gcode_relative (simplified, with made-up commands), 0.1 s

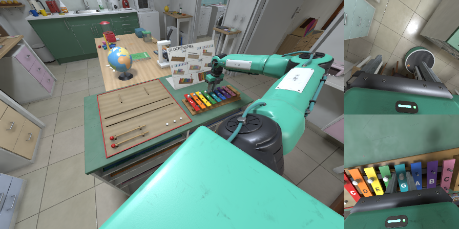R 386 -749 65, 1 0 -100, -39 -92 0, 26. L 442 445 319, 0 0 -100, 0 -100 0, 110. Base. Head -46 48. Camera 107 -58 578, 46 -48 -75, -72 -69 0

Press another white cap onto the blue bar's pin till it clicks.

G4 P0
